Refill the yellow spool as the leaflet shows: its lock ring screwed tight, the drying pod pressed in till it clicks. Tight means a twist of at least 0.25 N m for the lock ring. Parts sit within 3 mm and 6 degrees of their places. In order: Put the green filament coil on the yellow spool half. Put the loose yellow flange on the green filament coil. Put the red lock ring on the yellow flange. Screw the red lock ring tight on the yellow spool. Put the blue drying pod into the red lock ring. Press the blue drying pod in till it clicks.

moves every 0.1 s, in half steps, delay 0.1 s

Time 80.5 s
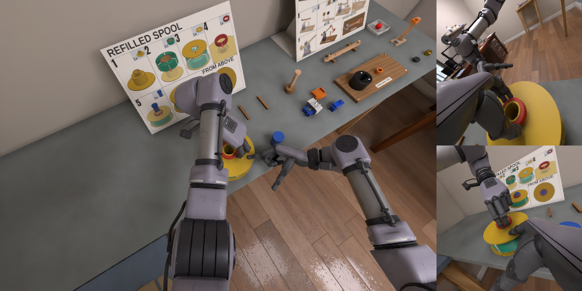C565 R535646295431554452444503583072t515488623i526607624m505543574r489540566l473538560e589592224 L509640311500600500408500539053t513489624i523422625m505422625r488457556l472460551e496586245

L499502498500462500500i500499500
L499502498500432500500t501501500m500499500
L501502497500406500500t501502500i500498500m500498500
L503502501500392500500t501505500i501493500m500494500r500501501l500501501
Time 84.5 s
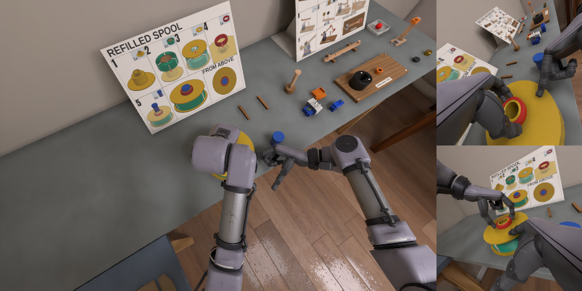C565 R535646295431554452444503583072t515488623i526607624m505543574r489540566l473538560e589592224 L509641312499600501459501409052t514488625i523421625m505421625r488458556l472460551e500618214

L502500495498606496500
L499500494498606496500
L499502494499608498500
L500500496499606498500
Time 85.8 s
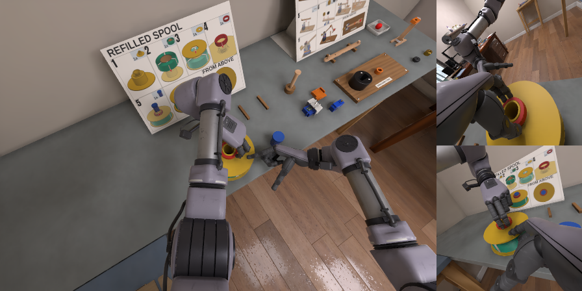C565 R535646295431554452444503583072t515488623i526607624m505543574r489540566l473538560e589592224 L509641311501600500408500539052t513489625i523422625m505422625r488458556l472460551e496586245

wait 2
Lt502482498m500508498
L498500496498498501500t501491500i500504500m500504500
L500500496t500500501i500499500m500499500
L500500496500496500500t500501500
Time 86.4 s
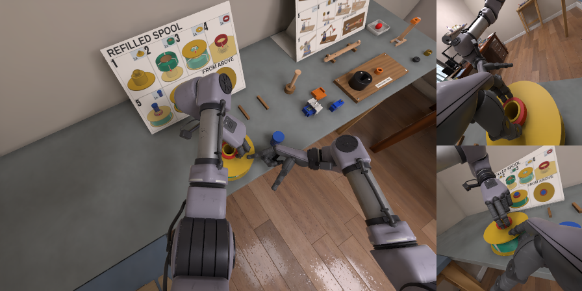C565 R535646295431554452444503583073t515488623i526607624m505543574r489540566l473538560e589592224 L509641311501600500408501539053t514490624i523421625m505422625r488457556l472460551e496586246

L500500496500490500500i500499500m500499500
L499502498500464500500t501500500i500499500m500499500
L500502500501434502500t501500500i500498500m500498500
Ri500503498 L499504498500408500500t501504500i501494500m500494500r500501501l500500501
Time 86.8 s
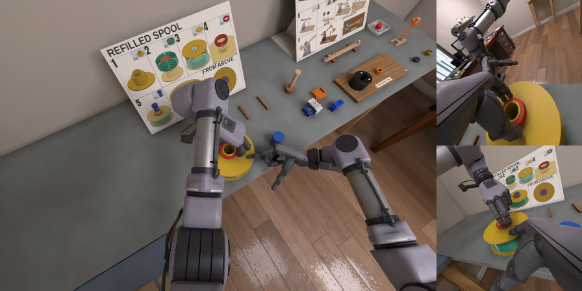C565 R535646295431554452444503583073t515488623i526607624m505543574r489540566l473538560e589592224 L509641311500600500402500521057t514491625i523420625m505420625r488457556l472460551e494591242

L502502499500392500500i501493500m500492500r500502505l500501504
L502502499500388500500t501502500m500494500r500503506l501503505
L503502501502384499500r500502506l501502506
Ri500502499 L502502499502382499500r500501505
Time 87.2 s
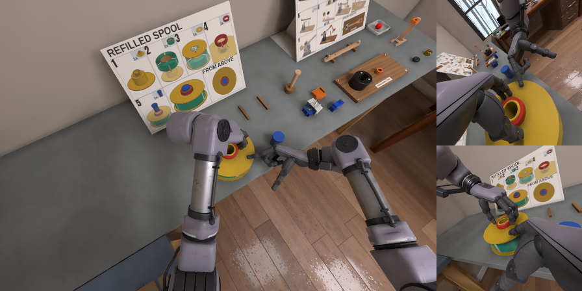C565 R535646295431554452444503583073t515488623i526607624m505543574r489540566l473538560e589592224 L509641311499600499416499446067t515495624i524413625m505412625r489460561l473462555e490610225

L500500500502384499500r500500504l500500503
L501500502502386499500l500500502
L501500502501384502500
L500500500499384503500
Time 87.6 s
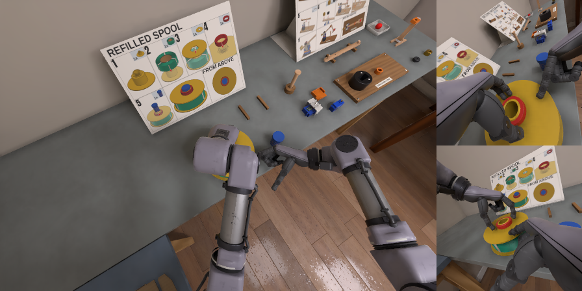C565 R535646295431554452444503583073t515488623i526607624m505543574r489540566l473538560e589592224 L509641312502600500486500401067t515494624i524413625m505412625r489460566l473462559e503618213

L500500500500384504500
L500500500502382504500
L500500500502386504500
Ri500501499 L500498500499386503500
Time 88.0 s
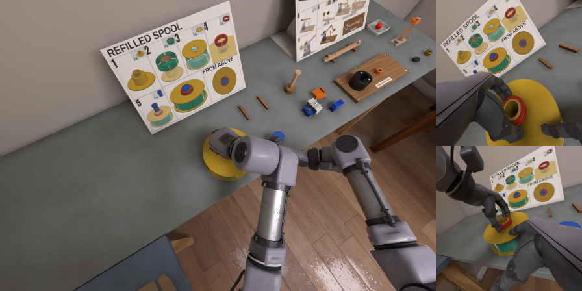C565 R535646295431554452444503583073t515488623i526608623m505543574r489540566l473538560e589592224 L508641312501600500566499425067t515494624i524413625m505412625r489460566l473462559e519615213

Ri500501499 L500498500499384503500
Ri500501499 L500498500499384503500
L499498498498386501500t500499500i500503500m500502500
L499496498498400501500t500495500i499506500m500505500
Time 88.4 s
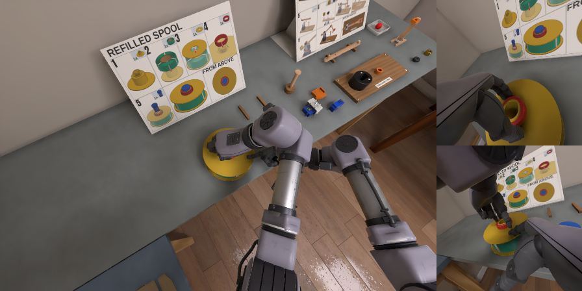C565 R535646295431554452444503583072t515488623i526607624m505543574r489540566l473538560e589592224 L508641312500600501600500500067t515494624i524413625m505412625r489460566l473462559e524602228

L499496498498418501500
L498498496498450501500t500496500i499505500m500505500
L500498496t500501500i500505500m500505500
Li500505500m500505500
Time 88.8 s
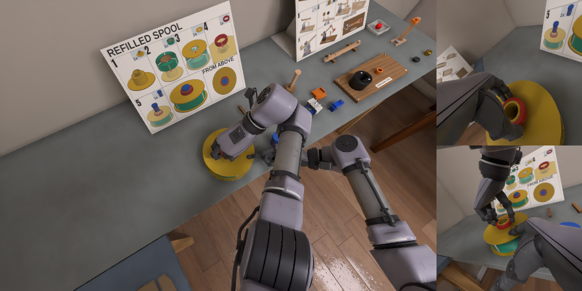C565 R535646296431554452444503583072t515488623i526606624m505543574r489540566l473538560e589592224 L508641312499600501588500547057t515491624i524420625m505418626r489460566l473462559e523582243

Li500505500m500505500
Ri500502499 L499502498498506501500i500499500m500505500
L501502497500512500500t500499500i500501500m500501500
L502502499500532500500t501481498i499508499m500507498r500500499l500500499
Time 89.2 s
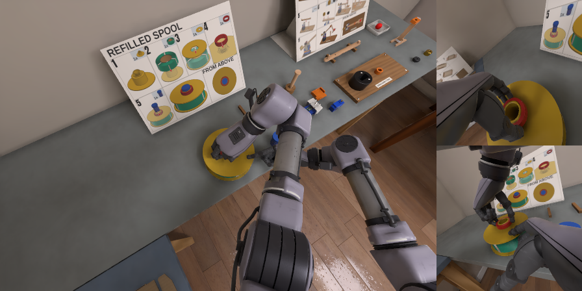C565 R535646295431554452444503583072t515488623i526607624m505543574r489540566l473538560e589592224 L508641312499600500589501545056t515493624i523422625m505423626r489460566l473462559e523582243

L502502499500556500500t502463493i499518497m500515495r500500497l500500497
L502502499500580500500t503452486i498524494m500522492
L502502499500598500500r500500497
L502502499500604500500t504453485i498527493m500525491r500500497l500500498
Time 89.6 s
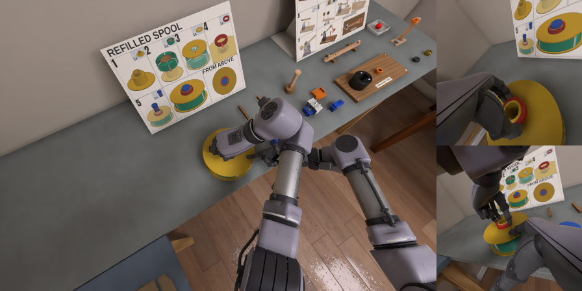C565 R535646295431554452444503583072t515488623i526607624m505543574r489540566l473538560e589592224 L508641312500600500600500499051t515488624i523422625m505423625r489460563l473462557e524596233

L502502499500608500500l500500498
L502502499502610499500r500500497l500500498
L504502498502610499500l500499498
L503502496502606499500r500499497l500499498
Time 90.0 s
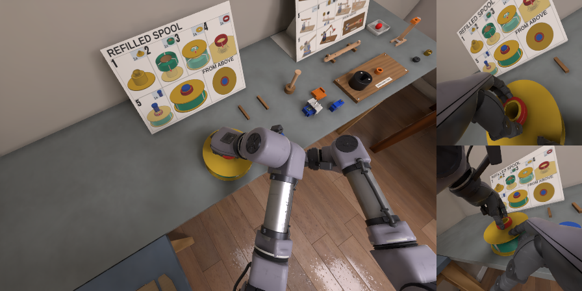C565 R535646295431554452444503583072t515488623i526607624m505543574r489540566l473538560e589592224 L508641312500600500570500429050t515488624i523422625m505423625r489460560l473462554e522612217

L503502496500608500500
L503502496500608500500r500499498l500499498
L504502495501606497500
L503500494501592497500
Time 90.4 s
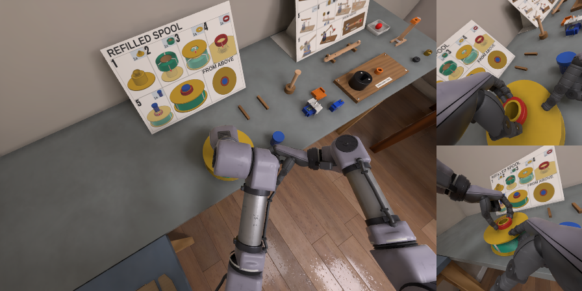C565 R535646295431554452444503583072t515488623i526607624m505543574r489540566l473538560e589592224 L509641312499600500499500400050t515488624i523422625m505423625r488459557l472461552e511618211

Ri500503498 L502500495499572498500r500499499l500499499
L502500495499540498500
hold
hold
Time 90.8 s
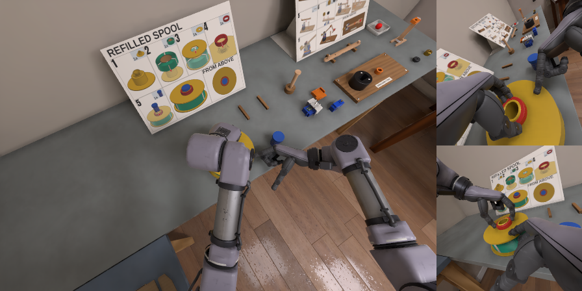C565 R535646295431554452444502583072t515488623i526607624m505543574r489540566l473538560e589592224 L509641312500600501458500409050t514488624i523422625m505423625r488458556l472460551e500618214

L503500496499518498500
L503500496499536498500
L500500496499542498500
L502500495499542498500
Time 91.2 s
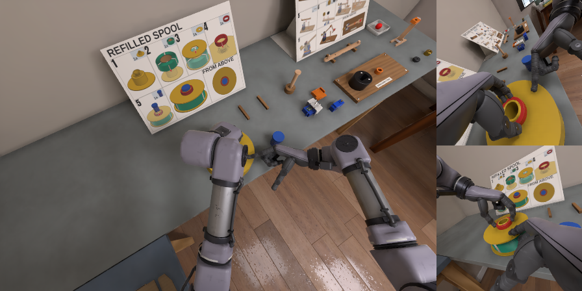C565 R535646295431554452444502583072t515488623i526607624m505543574r489540566l473538560e589592224 L509641312500600501443501418050t514488624i523422625m505423625r488458556l472460551e497617216

L502500495499542498500
L500500496499544498500
L500500496499544498500
Ri500503498 L500500496497542499500
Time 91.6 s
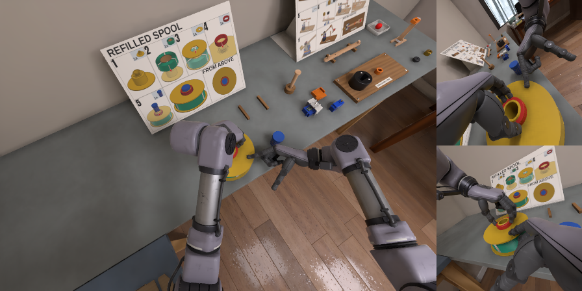C565 R535646295431554452444502583072t515488623i526607624m505543574r489540566l473538560e589592224 L509641312500600501421501439050t514488624i523422625m505423625r488458556l472460551e492614220

L500500496497542499500
L500500496499544498500
L501500493499544498500
L501500493497540499500
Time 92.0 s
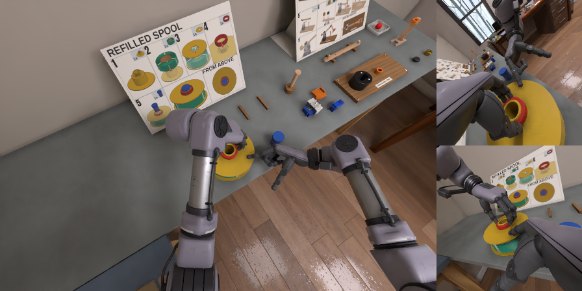C565 R535646295431554452444502583072t515488623i526607624m505543574r489540566l473538560e589592224 L509641312500600501406500466050t516488625i523422625m505423625r488458556l472460551e490608227

L500502496500488500500
Ri500504498 L500502496
hold
hold
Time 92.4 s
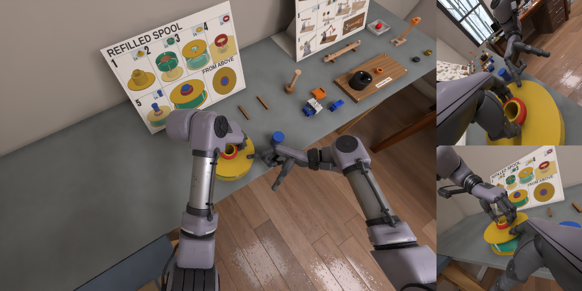C565 R535646295431554452444503583073t515488623i526609623m505543574r489540566l473538560e589592224 L509641312500600501406500465050t513488624i523423625m505423625r488458556l472460551e490608227

hold
L499502498499506498500t507453485r500499500
L499502498499510498500
L498502496500512500500
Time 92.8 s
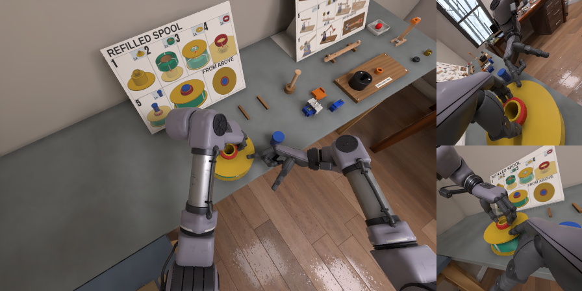C565 R535646295431554452444502583073t515488623i526608623m505543574r489540566l473538560e589592224 L509641312501600501405501468050t514488624i523423625m505423625r488457556l472460551e490608227

Ri500502499 L500502496500514500500
L500502496500516500500
L500502496500514500500
hold
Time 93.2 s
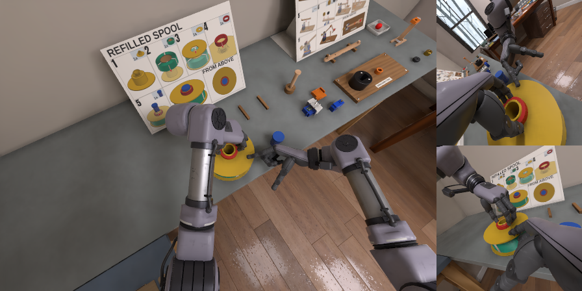C565 R535646295431554452444502583073t515488623i526607624m505543574r489540566l473538560e589592224 L509641312500600501403500476050t518489625i523423625m505424625r488457556l472460551e490606230

L501502493497504499500
Lt500453484m500523492
hold
L500502496500500500500
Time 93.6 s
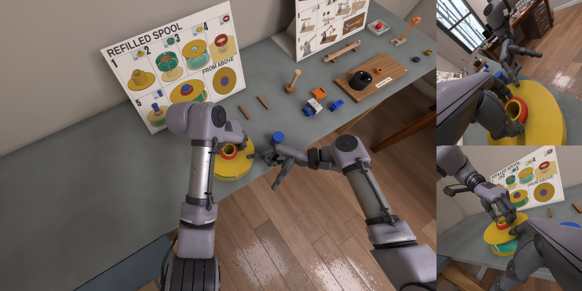C565 R535646295431554452444503583072t515488623i526607624m505543574r489540566l473538560e589592224 L509641312500600501403500478050t519489625i523423625m505424625r488457556l472460551e490605231

Lt499453485
hold
hold
L501502497500500500500
Lt498453484
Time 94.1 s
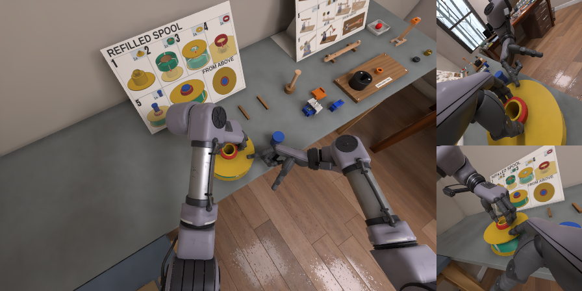C565 R535646295431554452444503583073t515488623i526608623m505543574r489540566l473538560e589592224 L509641312500600501403500476050t518489625i523423625m505424625r488457556l472460551e490605230

Ri500501499
Ri500501499
Ri500501499 Lt499454486i498525494m500522492
Ri500501499 L500502496t499477496i499512498m500511497
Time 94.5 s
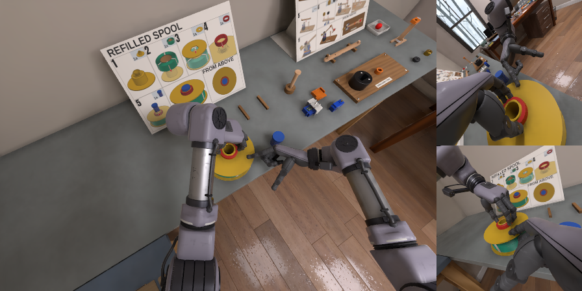C565 R535646295431554452444502583073t515488623i526608623m505543574r489540566l473538560e589592224 L509641312500600501403500475050t517489624i523423625m505424625r488457556l472460551e490605230

Ri500501499 L499502494499504498500t501500500i500500501m500501500
Lt500501500i500499500m500499500
L499502494
R504504491492498493500 L501502493498498501500t499500500i500500499
R504482491492494493500 L500502496500496500500t500501500i500499500m500499500
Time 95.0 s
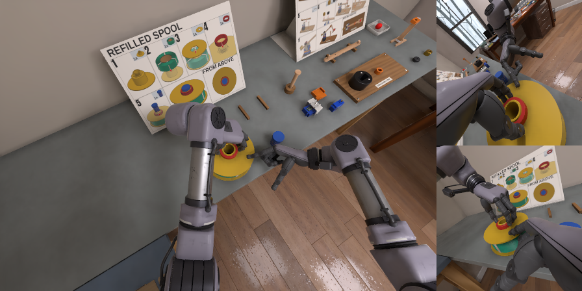C565 R535646295431554452444503583073t515488623i526607624m505543574r489540566l473538560e589592224 L509641312501600501403501476055t518491624i523420626m505422626r488457556l472460551e490605230

R525464496495496491500 L500490496500498500500t500504500i500496500m500496500r500501501l500500501
R560456502501504490500i500501499 L499472498500498500500t499502499i500495500m500495499r500502505l500501504
R592464502502512487500i500501500 L520462507500492500500t498502500i501493500m500493499r500503506l501503505
R607474501502514487500i500501500 L550464516500484500500t498501500i501494500r500502507l501502506
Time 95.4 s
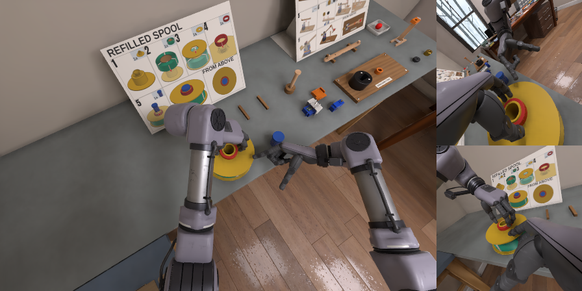C565 R541640295434557451444506582071t515488623i526605625m505543574r489540566l473538560e589597220 L509638311500600501403500474062t517494624i524417625m505418626r488458557l472460552e489606230

R612478501502514487500i500501500 L577476524500476500500i500497500r500501505
R615480502504516486500 L590490528500470500500r500500504l500500503
R612480501504516486500 L594502531500466500500t500499500i500501500l500500502
R610480502502516487500 L596508530500466500500
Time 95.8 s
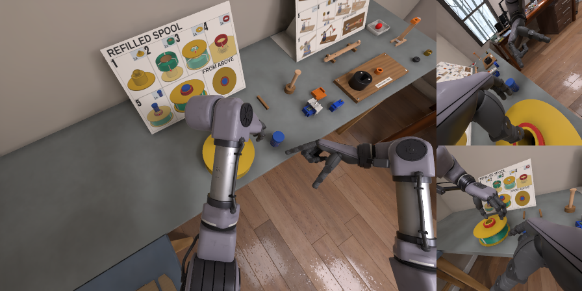C565 R565634296435565460455509589071t515488623i526605625m505543574r489540566l473538560e598606214 L523633316500600500409501458068t515495624i524412625m505413625r489460565l473462558e501605231

R608478503502516487500 L594510531500468500500
R607480504502516487500 L591512530500470500500
R590484502503512489500 L574514524501474502500
R564488501502508492500 L552510517501482502500
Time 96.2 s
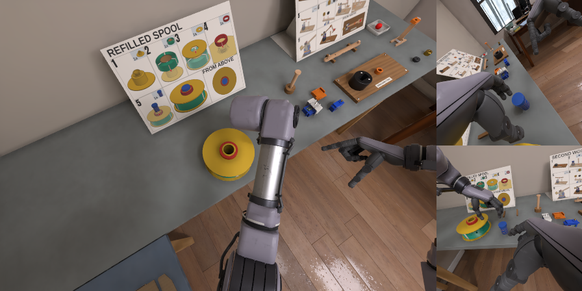C565 R589630296437572470467511594071t515488623i526605625m505543574r489540566l473538560e610609211 L543635323501600499422500438067t515494624i524413625m505413625r489460566l473462559e518601231

R535494502500506496500 L528506510503490501500
R514498501 L511502503502496499500
L502502499500498500500
hold
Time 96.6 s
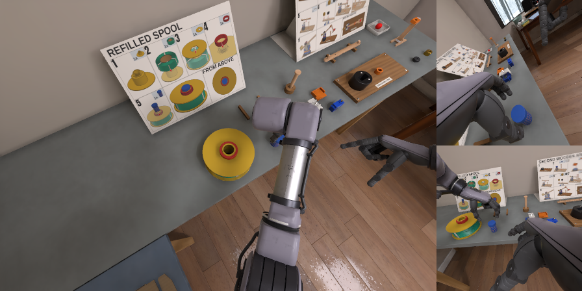C565 R598628297439575473472511595071t515488623i526605625m505543574r489540566l473538560e616609210 L551636325500600500428500431067t515494624i524413625m505413625r489460566l473462559e524598231

hold
L500504500t500499500
L501518502t500496500i500504500m500504500
L504534503t500494500i500505500m500505500
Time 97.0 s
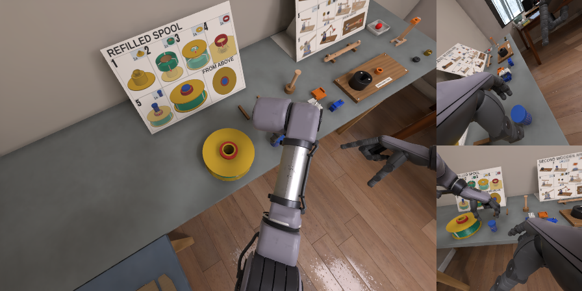C565 R598629297439575473472511595071t515488623i526605625m505543574r489540566l473538560e616609210 L551636325500600500428500430067t515494624i524413625m505413625r489460566l473462559e524599231

L503540501i500505500m500505500
L500538500t500496500i500501500m500501500
L500522500t500486499i500507500m500506499r500500498l500500499
L500508500t500499500i500501500m500501500r500500501l500501500
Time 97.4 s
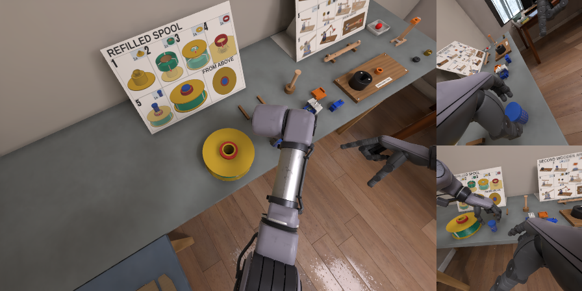C565 R598629297439575473472511595071t515488623i526605625m505543574r489540566l473538560e616609210 L551644325500600500428500431056t515488624i524418625m505417625r489460566l473462559e523599231

Lt500490499i499507499m500507499r500500499l500500499
Lt500501501i500502500m500501501r500500501l500500501
Lt500497500i500505500m500504501
Lt500498501i500504501m500504501
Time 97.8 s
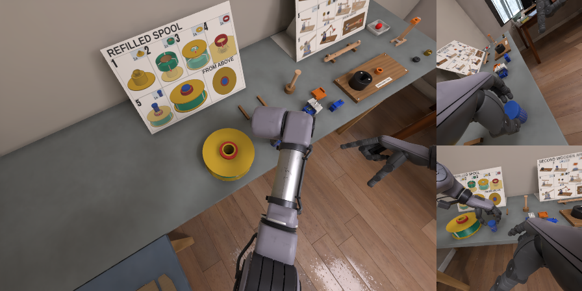C565 R598629297439575473472511595071t515488623i526605625m505543574r489540566l473538560e616609210 L551645325500600500428500431041t515479624i523424625m505423624r489460565l473462559e523599231

Lt500496500i500505500m500505500
Lt500496500i499505500m500505500
Lt500495500i499506500m500505500
Lt500499500i500501500m500501500
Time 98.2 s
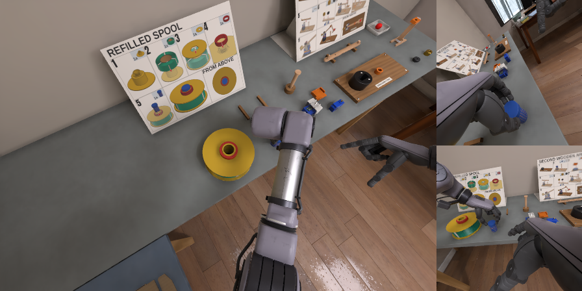C565 R598629297439575473472511595071t515488623i526605625m505543574r489540566l473538560e616609210 L551645325500600500428500431036t515478625i523428626m505427626r489460566l473462560e523599231

Lt501486497i500506499m500505498r500500499l500500499
Lt502474492i499512497m500511496r500500497l500500497
Lt503466487i499517495m500516494
Lr500500497l500500497
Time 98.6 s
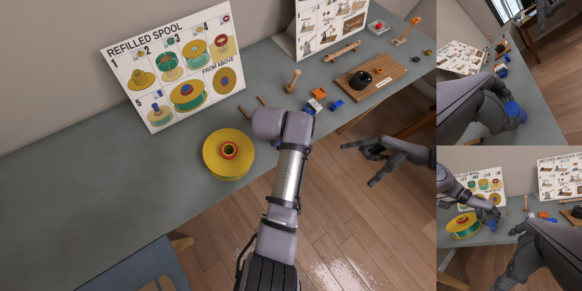C565 R598629297439575473472511595071t515488623i526605625m505543574r489540566l473538560e616609210 L551645325500600500428500431032t515475624i523429626m505428625r489460564l473462558e523599231

Lt504467487i498519494m500518493r500500497l500500498
Lt503475492i499515496m500515495l500500498
Lt503477493i499513496m500514495r500500497l500500498
Lm500514496l500500498
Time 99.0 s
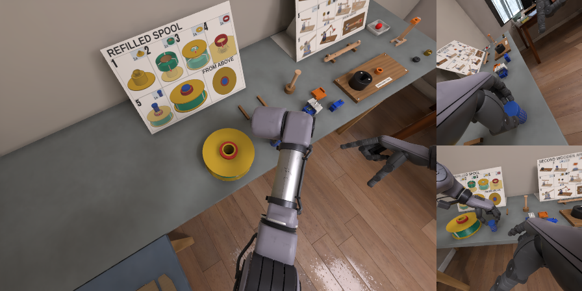C565 R598629297439575473472511595071t515488623i526605625m505543574r489540566l473538560e616609210 L551645325500600500428500431031t515475624i523430625m505428625r489460561l473462555e523599231

L500496500i499513497r500499497l500499498
L500480500
L496460500
L476442493r500499498l500499498
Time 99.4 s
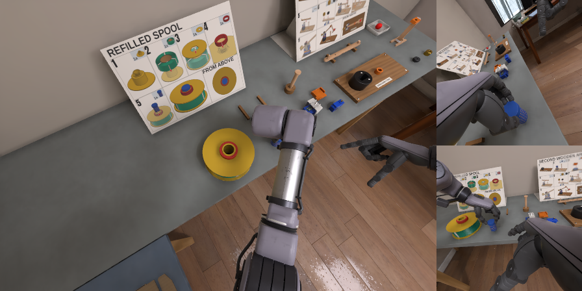C565 R598629297439575473472511595071t515488623i526605625m505543574r489540566l473538560e616609210 L551642325500600500428500431032t515475624i523430626m505428626r488459558l473461553e523599231

L450434484
L425442475t503474492i499514496m500514495r500499499
L410454469t503471490i499516495m500516494l500499499
L400460467t504468488i499517495m500517493r500499500
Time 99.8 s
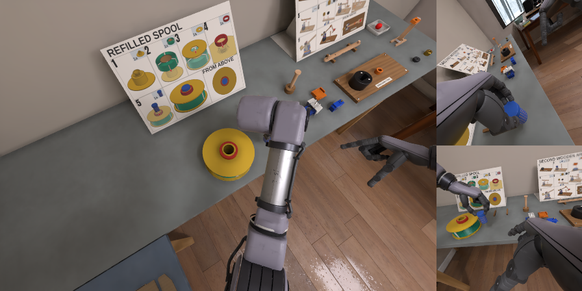C565 R598629297439575473472511595071t515488623i526605625m505543574r489540566l473538560e616609210 L539630321500600501428501430031t515475624i523430625m505428626r488458556l472461551e519602230

L400464467t504466487i499518495m500518493
L400476467
L402490467
L422500474
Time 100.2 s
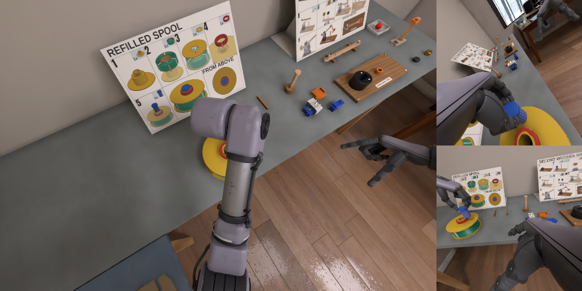C565 R598629297439575473472511595071t515488623i526605625m505543574r489540566l473538560e616609210 L518623314500600501428501430031t515475624i522431625m505429625r488457556l472460550e504608227

L448504483500500500500t504469489i499516495m500516494
L475504491t504473491i499514496m500514495
R500500500 Lt503476493i499512497m500513496
hold
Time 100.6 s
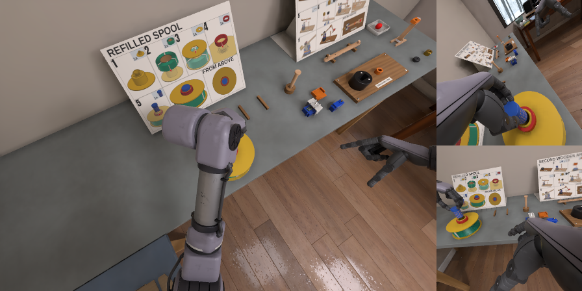C565 R598629297439575473472511595071t515488623i526605625m505543574r489540566l473538560e616609210 L509624311500600501428501430031t515476624i522431625m505429625r488457556l472460550e492611224

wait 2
L501502502
L501506502
L501508502
L500510500
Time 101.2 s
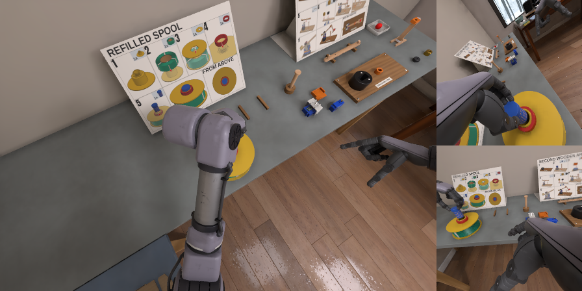C565 R598629297439575473472511595071t515488623i526605625m505543574r489540566l473538560e616609210 L509624311500600501428501430032t515476624i522431625m505429625r488457556l472460550e492611224

L500510500
L500512500
L500510500
L500510500
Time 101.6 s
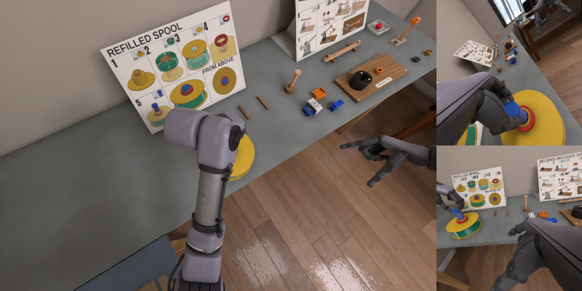C565 R598629297439575473472511595071t515488623i526605625m505543574r489540566l473538560e616609210 L509627311500600500428500430032t515476624i522431625m505429625r488457556l472460550e492612223

L501510502
L501510502
L500510500
L500510500
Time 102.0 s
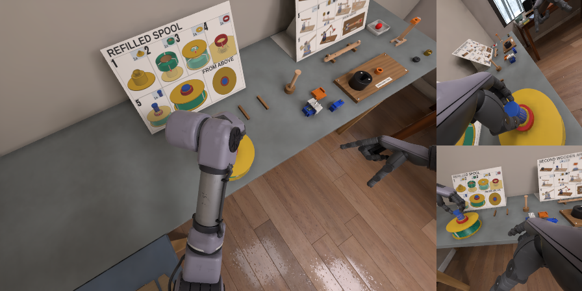C565 R598629297439575473472511595071t515488623i526605625m505543574r489540566l473538560e616609210 L509629311500600500428500430032t515476624i522431625m505429625r488457556l472460550e492612223

L500510500
L500510500
L500512500
L503512501
